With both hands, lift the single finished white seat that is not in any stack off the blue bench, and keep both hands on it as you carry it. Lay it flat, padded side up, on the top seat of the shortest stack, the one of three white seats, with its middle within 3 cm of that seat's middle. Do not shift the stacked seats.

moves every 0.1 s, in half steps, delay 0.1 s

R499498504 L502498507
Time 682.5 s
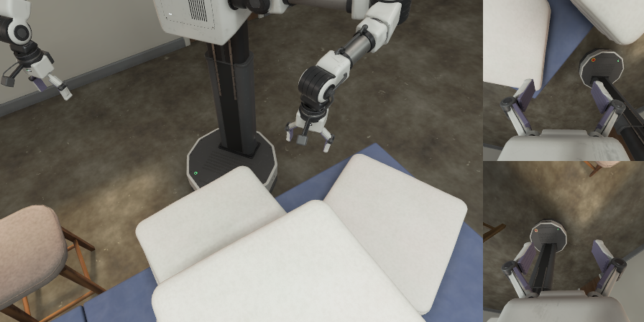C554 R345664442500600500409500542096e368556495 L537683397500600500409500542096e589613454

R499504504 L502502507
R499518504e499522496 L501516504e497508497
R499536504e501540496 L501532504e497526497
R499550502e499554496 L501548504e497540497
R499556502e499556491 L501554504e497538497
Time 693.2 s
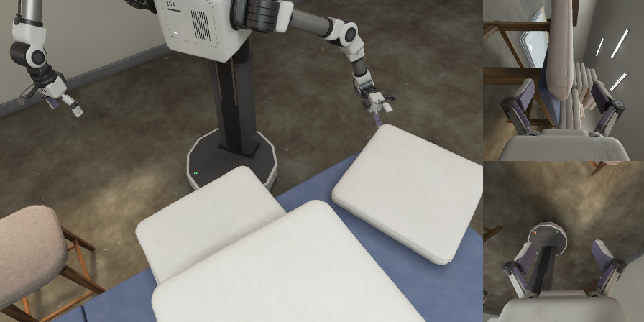C554 R344683442500600500409500542096e368575494 L634755481519501402498400498096e586685535

hold
L499500502500500500500
hold
L499498502
hold
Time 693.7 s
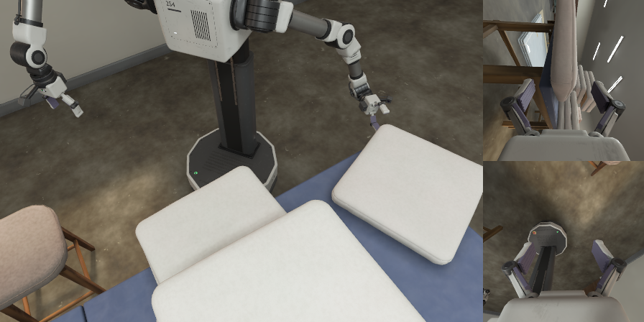C554 R345683442500600500409500542096e368575494 L632757482522500402500400500096e584687536

hold
hold
L501496504
hold
L499496504
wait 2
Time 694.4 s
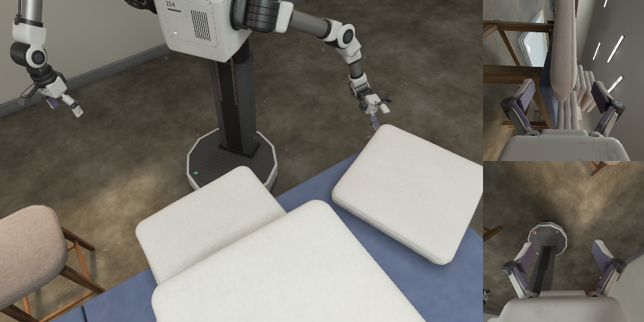C554 R345683442500600500409500542096e368575494 L632756482521500402500400500096e584687536

hold
L502498492
L506498481
L509496465
L511496451
L513496443
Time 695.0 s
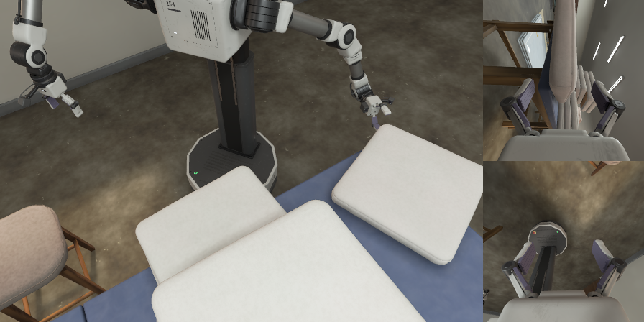C554 R345683442500600500409500542096e368575494 L633756478522500402500400500096e585687534

L513496443
L511494457
L507496471
hold
L501498496
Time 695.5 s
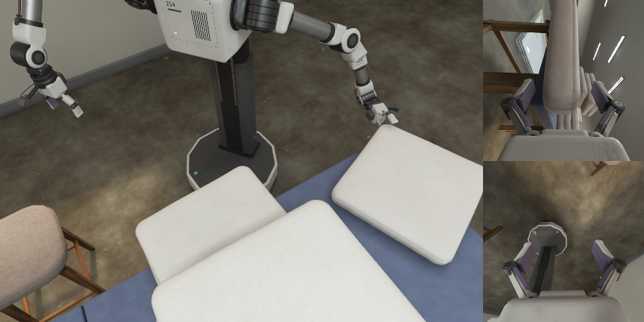C554 R345683442500600500409500542096e368575494 L636756466521500402500400500096e588687528

hold
L499498502500500500460
L499498504500500500460
L499498504500500500460
L499498502500500500460
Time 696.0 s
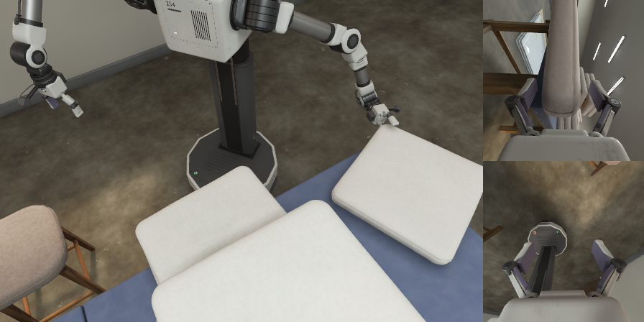C554 R345683442500600500409500542096e368575494 L637756465521500402500400500080e588687527

L499496502500500500460
L498494501500500500490
L498496501500500500490
L498496501500500500490
L493494504500502500500
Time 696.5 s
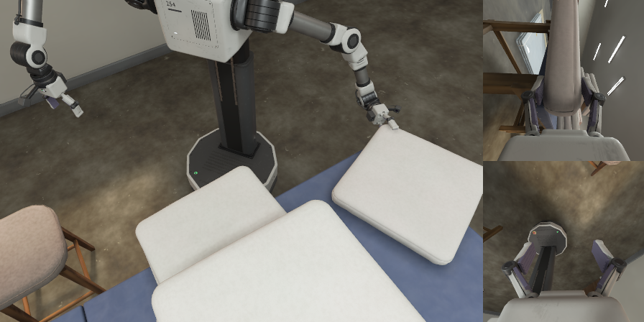C554 R345683442500600500409500542096e368575494 L636756466522500402500400500062e588687528

L483492509500504500500
L464490521500512500500
L441488534500520500500
L422488543500524500500
L409486543500528500500
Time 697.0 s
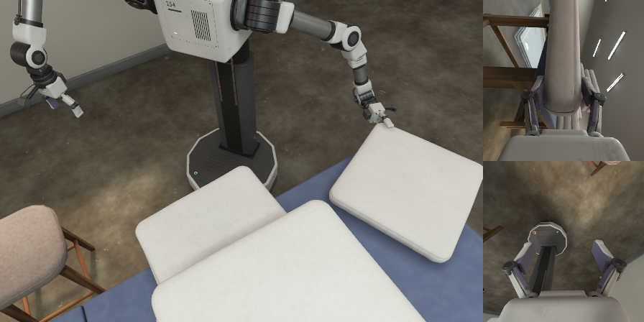C554 R345683442500600500409500542096e368575494 L631755468517500401500400500063e588684531

L404490542499530502500
L400492539499534502500
L398496534500534500500
L398494527500534500500
L395496522501534502500
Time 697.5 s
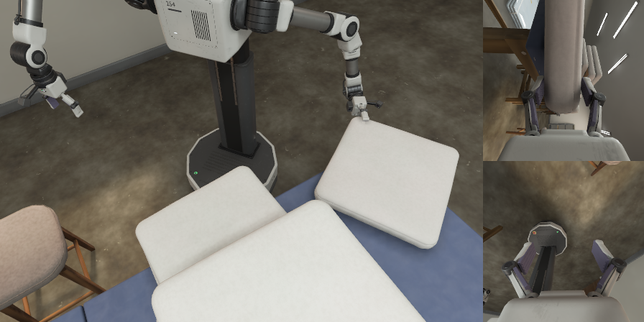C554 R345683442500600500409500542096e368575494 L608754478495500400499400500062e587680539

L394494518499534502500
L394498512498534501500
L395496508500532500500
L396494500499532502500
L395494495498534501500
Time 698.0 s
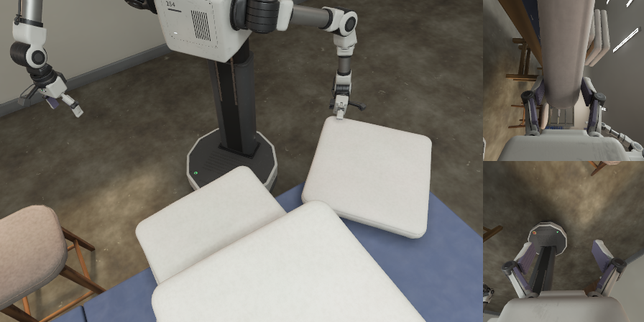C554 R345683442500600500409500542096e368575494 L583754481471501404500400499062e586677544

L397496487498534501500
L396496483498532499500
L398498477498530499500
L401498474496530501500
L402498470496530501500
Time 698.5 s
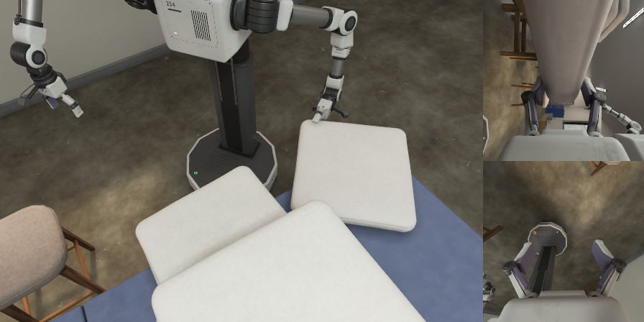C554 R345683442500600500409500542096e368575494 L559754477450502413500400498062e586677544

L409500468496528501500
L425500471498524501500
L446502477498518501500
L469500486
L485496495
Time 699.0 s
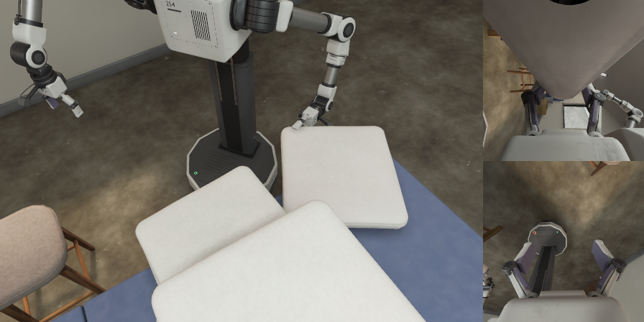C554 R345683442500600500409500542096e368575494 L540755470435500424500400500062e584683541

L494494500500504500500
hold
hold
R508506502499498496500 L493494502500504500500
R522516504497498489500 L487494500500506500500
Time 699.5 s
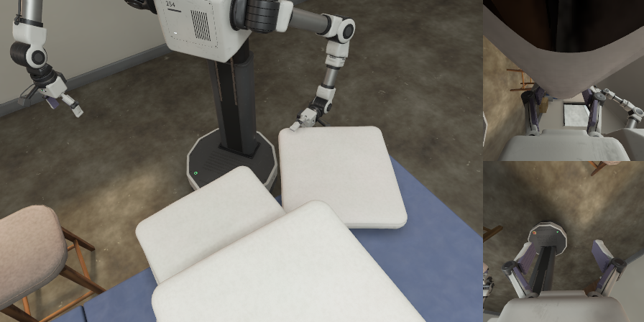C554 R345683442500600500409500542096e368575494 L538755469434500425500400500062e584683540

R542532507496496478500 L480494496
R558546507495494469500 L476496495498506499500
R571558507495490461500 L478496496498506499500
R579564509496490459500 L482500497498506501533
R581564508496490459500
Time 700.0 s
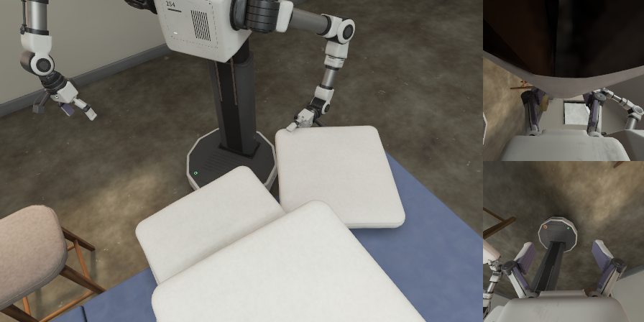C554 R356691443518598498409518538096e367579491 L534755468433501426500400499063e584684540

R583564509494492458500
R584566511493492456500
R584566511493492456500 L501500502
R585564509492490458500 L513500504500498500500
R585566509492492458500 L531500507500496500500
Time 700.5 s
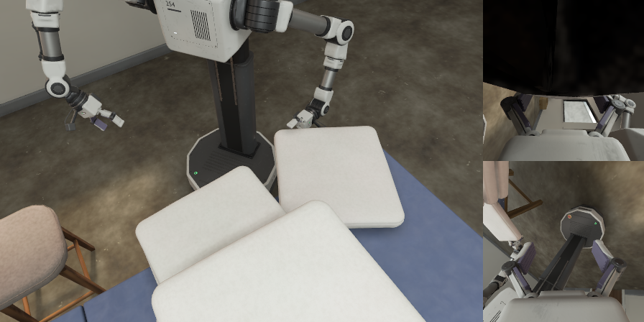C554 R376708444551586497418549530096e365592481 L533755468431500427500400500096e584685540

R585566509490492457500 L562500510500492500500
R584564511490492457500 L586502512500488500500
R586564514489492459500 L606500509498484499500
R586564514489494459500 L613500507498482499500
R587564516489494459500 L619498507500476500500
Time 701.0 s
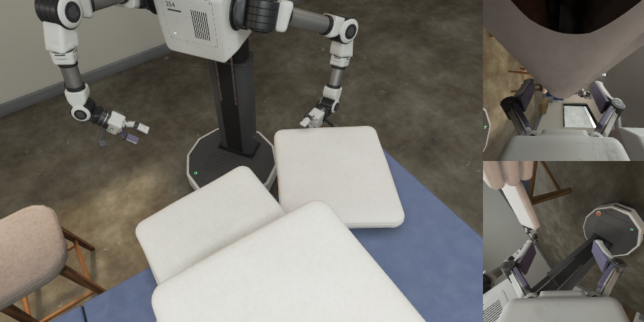C554 R397724446577564497438576519096e366614469 L549756469436500423500400500096e587682537

R585562516490494457500 L618498505500470500500
R585562517490494457500 L618498505498464499500
R583564517489494459500 L618498505498462499500
R585564517489496459500 L620498505498460501500
R585562517489496459500 L618500503499462502500
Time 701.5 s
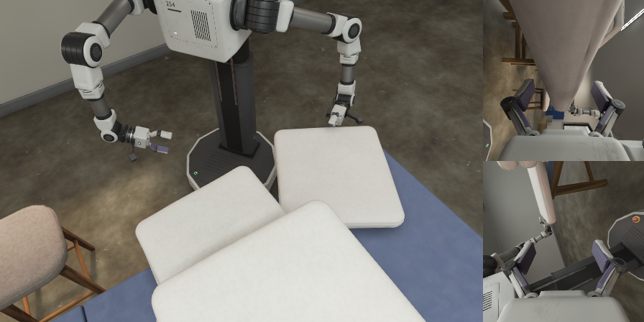C554 R418740449594534498466594510096e371644463 L578756470456501410499400500096e589680535

R583560517489496459500 L614500495500462500500
R576556517490494464500 L609498485500464500500
R559544514492496472500 L594498479498470499500
R541530510495498482500 L578498476498478499500
R519514506497500491500 L554500481500486500500
